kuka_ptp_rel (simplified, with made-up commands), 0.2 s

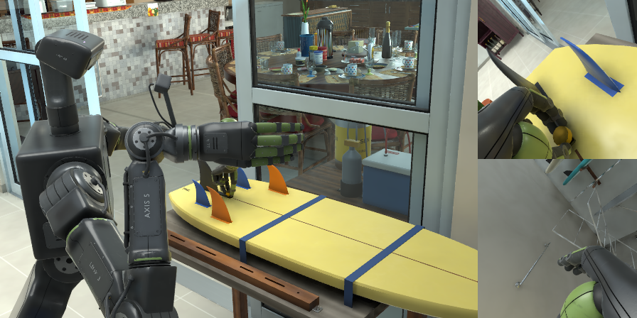R joints 36 59 24 142 48 -90 114, 410 -335 1355, 85 51 -13, 52 -85 11, 96, tips 15 -12 123, 21 106 124, 4 106 125, -13 107 122, -28 104 102. L joints 61 51 -72 45 44 -85 111, 489 609 844, 1 0 -100, 36 -93 0, 18, tips 15 -30 124, 24 -63 125, 6 -62 125, -10 -41 64, -21 -40 57. Torso joints 463. Base. Camera 170 -1235 1630, 18 93 -33, 98 -21 -5

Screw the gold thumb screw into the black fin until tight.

L: PTP_REL {A1 -0.43, A2 1.04, A3 -0.09, A4 1.98, A5 -0.15, A6 0.77, A7 -0.98}
L: GRIP(3.1)
L: SET_thumb({thumb_x 0.9, thumb_y -1.2, thumb_z -0.5})
L: SET_index({index_x -0.5, index_y 1.3, index_z -0.2})
L: SET_middle({middle_x 0.0, middle_y 1.0, middle_z -0.2})
L: SET_ring({ring_x 0.0, ring_y 0.0, ring_z -1.7})
